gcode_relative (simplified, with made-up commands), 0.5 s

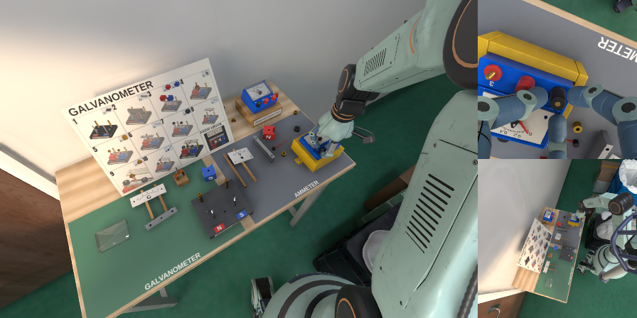R 425 -88 98, -1 0 -100, -32 95 0, 22, tips 0 -19 146, 16 9 147, -16 9 146. Base. Camera 40 206 677, 53 -3 -85, -7 -100 0

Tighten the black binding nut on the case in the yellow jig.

G91 G1 X0.5 Y-0.1 Z-6.7 A-0.2 B-0.5 C41.0 S12.1
M100 (thumb) 0.0 4.3 -0.1
M100 (index) -4.9 -3.1 -0.1
M100 (middle) 4.2 -2.0 0.0
